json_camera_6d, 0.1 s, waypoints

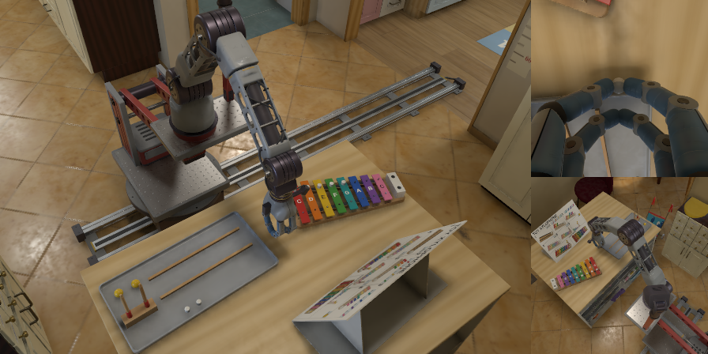R 36 146 1355, -2 67 74, 54 63 -55, 7, tips 19 -12 146, 18 11 146, -18 4 146, -18 -6 146. Base. Camera 1204, 2 -66 -75
{"arm": {"position": [0.036, 0.146, 1.355], "rotation": [0.839, -0.391, 0.379, 0.544, 0.630, -0.554], "gripper": 0.007, "thumb": [0.019, -0.012, 0.146], "index": [0.018, 0.011, 0.146], "middle": [-0.018, 0.004, 0.146], "ring": [-0.018, -0.006, 0.146]}, "base": [0.000, 0.000, 0.000]}

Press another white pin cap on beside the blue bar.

{"arm": {"position": [0.136, 0.087, 1.410], "rotation": [0.419, -0.673, 0.610, 0.908, 0.322, -0.268], "gripper": 0.000, "thumb": [0.019, 0.009, 0.134], "index": [0.018, -0.019, 0.128], "middle": [-0.018, -0.025, 0.126], "ring": [-0.018, 0.023, 0.127]}, "base": [0.000, -0.001, 0.000]}
